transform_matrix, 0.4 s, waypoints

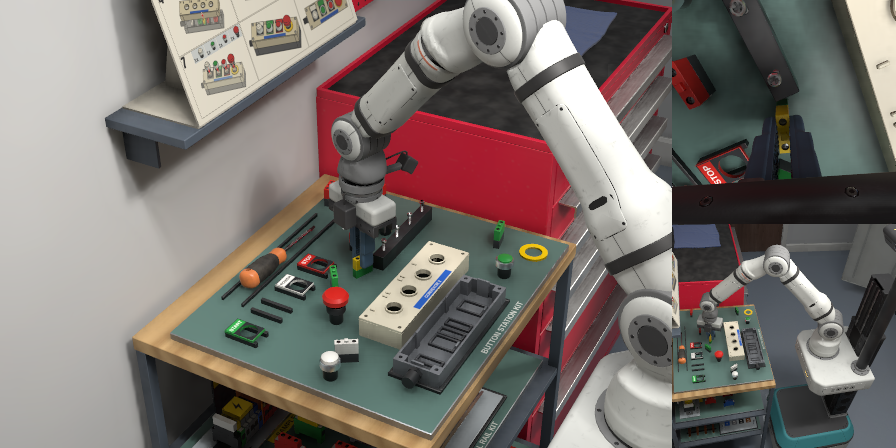R 587 -161 846, 1 -1 -100, -94 35 -1, 9. Base. Camera -116 1024 1799, 45 -71 -54, -85 -52 -3
matrix: -0.347 -0.938 0.008 0.587 -0.938 0.347 -0.007 -0.161 0.003 -0.010 -1.000 0.846; gripper: 0.009
base: 0.000 0.000 0.000

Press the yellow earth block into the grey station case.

matrix: -0.420 -0.908 0.008 0.573 -0.908 0.420 -0.008 -0.156 0.003 -0.010 -1.000 0.879; gripper: 0.000
